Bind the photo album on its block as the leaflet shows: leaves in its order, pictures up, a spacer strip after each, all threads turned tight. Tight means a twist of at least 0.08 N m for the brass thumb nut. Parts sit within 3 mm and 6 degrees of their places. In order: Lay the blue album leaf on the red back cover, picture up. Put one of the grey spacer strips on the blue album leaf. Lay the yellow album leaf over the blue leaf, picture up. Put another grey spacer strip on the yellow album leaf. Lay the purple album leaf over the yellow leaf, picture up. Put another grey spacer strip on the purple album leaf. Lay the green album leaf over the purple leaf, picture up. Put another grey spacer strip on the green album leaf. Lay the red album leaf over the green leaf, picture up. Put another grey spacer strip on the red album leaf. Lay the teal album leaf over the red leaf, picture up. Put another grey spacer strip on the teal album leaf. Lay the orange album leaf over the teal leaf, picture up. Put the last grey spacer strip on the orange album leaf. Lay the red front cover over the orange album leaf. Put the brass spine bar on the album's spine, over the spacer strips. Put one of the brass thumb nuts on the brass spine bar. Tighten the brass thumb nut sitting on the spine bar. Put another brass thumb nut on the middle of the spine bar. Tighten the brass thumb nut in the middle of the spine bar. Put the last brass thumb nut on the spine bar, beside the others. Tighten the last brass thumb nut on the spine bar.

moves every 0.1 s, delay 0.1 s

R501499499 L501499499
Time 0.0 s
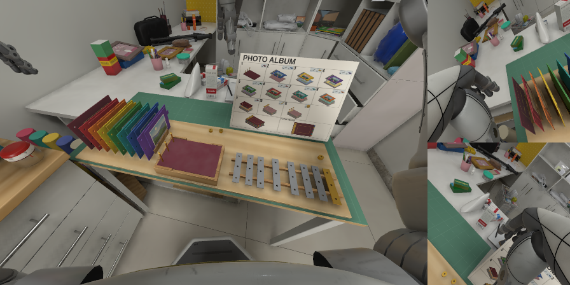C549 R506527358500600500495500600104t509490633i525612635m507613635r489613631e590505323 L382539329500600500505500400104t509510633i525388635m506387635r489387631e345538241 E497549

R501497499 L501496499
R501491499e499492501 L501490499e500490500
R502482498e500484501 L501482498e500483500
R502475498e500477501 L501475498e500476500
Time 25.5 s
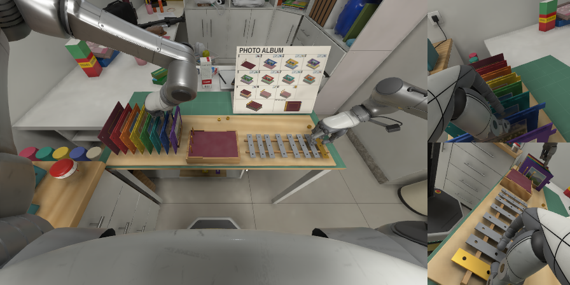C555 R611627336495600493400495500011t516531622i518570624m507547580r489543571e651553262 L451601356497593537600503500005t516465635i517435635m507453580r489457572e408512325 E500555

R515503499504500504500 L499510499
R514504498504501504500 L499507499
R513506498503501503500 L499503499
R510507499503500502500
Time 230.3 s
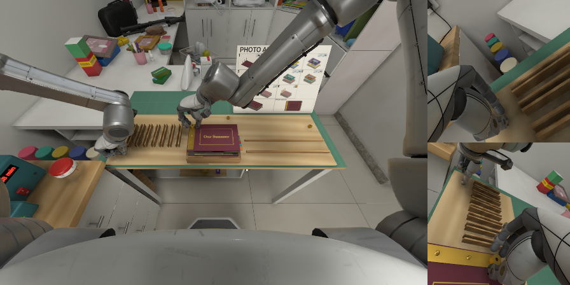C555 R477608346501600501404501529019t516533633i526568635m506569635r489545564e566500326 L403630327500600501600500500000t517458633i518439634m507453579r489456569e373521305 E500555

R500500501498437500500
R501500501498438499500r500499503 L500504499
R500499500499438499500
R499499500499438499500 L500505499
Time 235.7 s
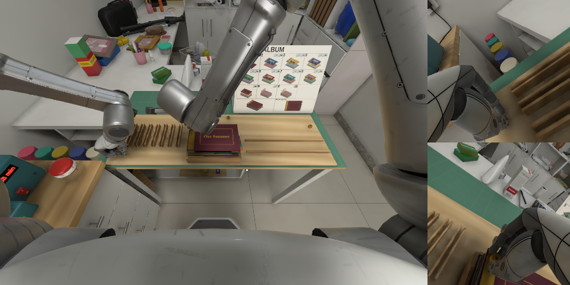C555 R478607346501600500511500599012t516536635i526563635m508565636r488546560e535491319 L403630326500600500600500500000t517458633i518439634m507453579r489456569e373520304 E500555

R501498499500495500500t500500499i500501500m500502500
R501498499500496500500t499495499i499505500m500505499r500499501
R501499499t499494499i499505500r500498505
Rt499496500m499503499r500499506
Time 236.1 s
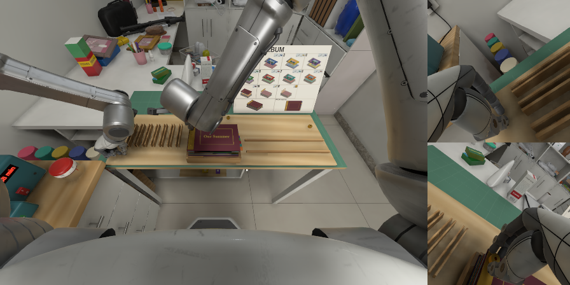C555 R478607346501600500504500600015t516535634i526565635m508568636r488546560e537491319 L403630326500600500600500500000t517458633i518439634m507453579r489456569e373521304 E500555

Rm499500500r500500507
Rr501499506
Rr501499505
hold
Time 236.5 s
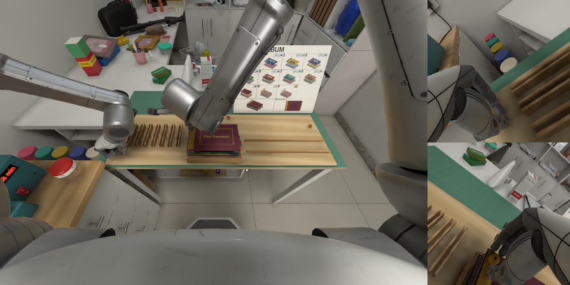C555 R478607346501600500503500600023t515531634i525569635m507570635r489545568e538491319 L403630326500600500600500500000t517458633i518439634m507453579r489456569e373521305 E500555

R500500499
hold
R501500499
hold
hold
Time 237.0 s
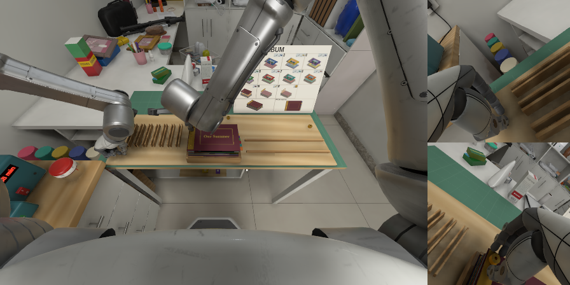C555 R478607346501600500503500600022t515531634i525569635m507570635r489544571e538491319 L403630326500600500600500500000t517458633i518439634m507453579r489456569e373521305 E500555

R501501500500499501500t500501500i500499500m500499500
R501502500500497501500t500503499i500498499m500498499
R501501500500495500500t500501500i500499500m500499500e504501502
R501500499500491500500t500502500i500499500m500498500e507500502
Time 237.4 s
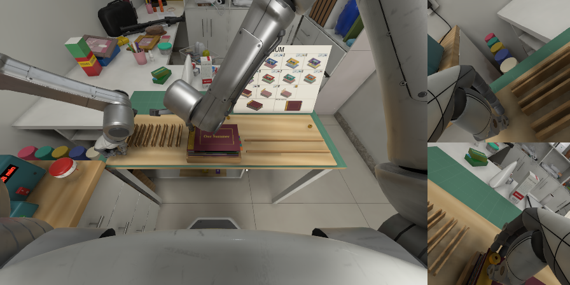C555 R478608346500600500500500600020t516533634i525568635m507569635r489544571e539492320 L403630326500600500600500500000t517458633i518439634m507453579r489456569e373521304 E500555

R501499499500479500500t500506499i500497500m500497499r500500498
R501499500500465500500t501511497i499494498m500494497r500500497
R502500500499453501500t500499500i500501500m500501500r500499501e552513513
R502500500499445501500t499495501m500503501
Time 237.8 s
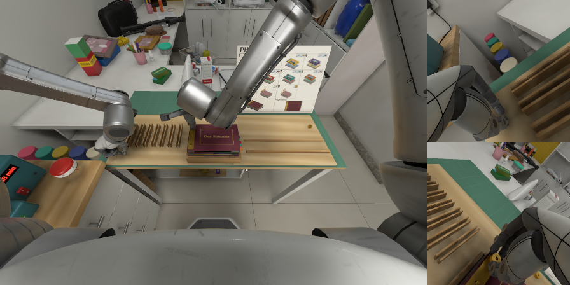C555 R478608346501600500465500594011t517537633i525564634m507565634r490544569e547493322 L403630327500600501600500500000t517458633i518439634m507453579r489456569e373521305 E500555

R502499500500442501500t499494502m500504502r500500502
R502499500500441501500
R502499501499441501500t500499500
R502500501499441500500t500501500m500499500
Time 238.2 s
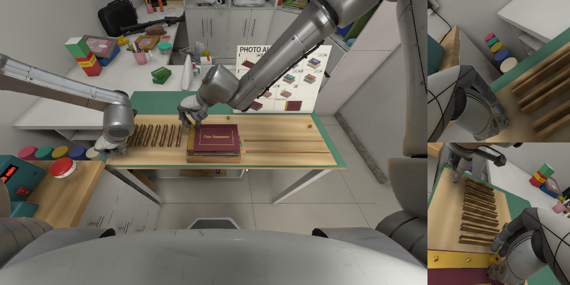C555 R478608346501600501408500539021t515531635i525568635m507569636r490544571e565499326 L403630326500600500600500500000t517458633i518439634m507453579r489456569e373521304 E500555

R501500501499441500500m500499500e494520510
R501499500499441500500
R501499501498442500500 L500505499
R500499501498442500500
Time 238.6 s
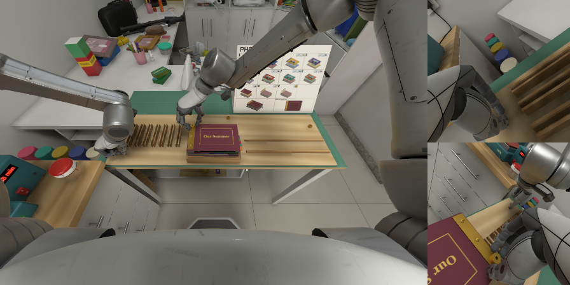C555 R478608346500600502410501457020t516532635i525568635m507568636r490544571e564506329 L403630326500600500600500500000t517458633i518439634m507453579r489456569e373520304 E500555

R499500500499442499500 L500504499
R499500500499445499500e450521504
R499500499499464499500
R499499499
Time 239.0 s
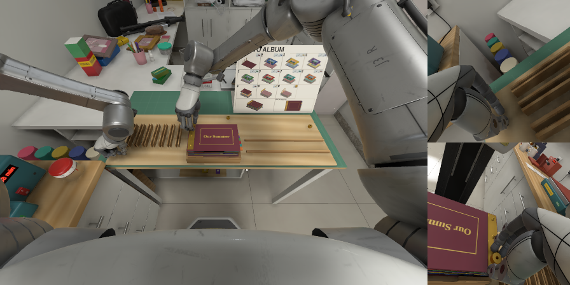C555 R478608346499600500466500406020t516532635i525568635m507568636r490544571e548515332 L403630326500600500600500500000t517458633i518439634m507453579r489456569e373521304 E500555

hold
hold
Rt500503500i500499501m500497500
R500499500500502500500t501506500i500496500m500494500
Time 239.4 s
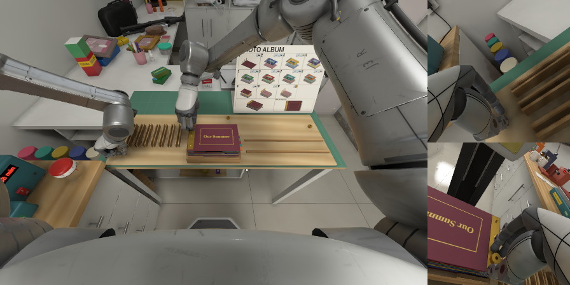C555 R478608346500600500470500404020t516532635i525568635m507568636r490544571e544516332 L403630326500600500600500500000t517458633i518439634m507453579r489456569e373521304 E500555

R500499500500505500500i500495500
R501499499500510500500t501505500i500494500m500494500
R501500499500522500500t500501500i500497500m500499499
R501500499500532500500t501511496i499496498m500494497r500500499
